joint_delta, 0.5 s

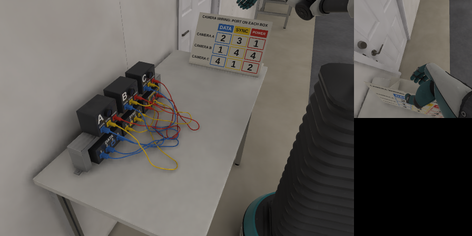R joints 48 57 60 34 -90 93, 496 -710 333, 61 27 -74, -23 -84 -49, 40, tips 15 19 124, 21 74 125, 4 74 125, -13 75 122, -27 77 109. Torso joints 452. Base. Camera 460 869 722, 19 -76 -62, -97 -24 1

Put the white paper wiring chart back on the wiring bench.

R460511485554610500501t500500500i501500501m500500500r500500500l500500500 B500500500
